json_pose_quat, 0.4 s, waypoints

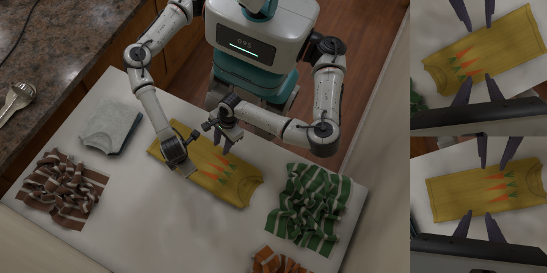R 490 -30 876, -19 0 -98, 38 92 -7, 40. L 359 45 876, 13 -1 -99, -36 -93 -4, 40. Base. Camera 877 272 2121, -38 -22 -90, -49 87 0
{"right": {"position": [0.490, -0.030, 0.876], "rotation": [0.093, -0.199, -0.975, 0.019], "gripper": 0.040}, "left": {"position": [0.359, 0.045, 0.876], "rotation": [0.006, -0.980, 0.186, -0.066], "gripper": 0.040}, "base": [0.000, 0.000, 0.000]}

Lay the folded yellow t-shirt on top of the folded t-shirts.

{"right": {"position": [0.486, 0.007, 0.855], "rotation": [0.089, -0.041, -0.995, 0.000]}, "left": {"position": [0.343, 0.018, 0.855], "rotation": [-0.002, -0.996, 0.039, -0.084]}}
